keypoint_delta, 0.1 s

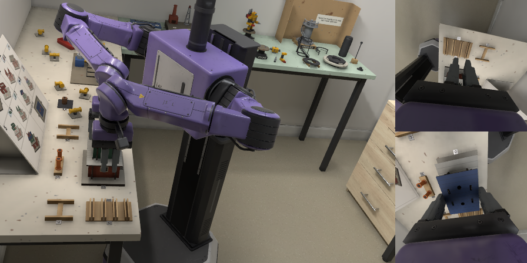R -139 734 1071, 0 100 0, 98 0 19, 79. L -98 680 860, 0 100 0, -98 0 -20, 15. Base. Camera 863, 10 53 84, 98 -19 0

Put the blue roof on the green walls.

R500500500490500497510500503 L500500500 B500500500
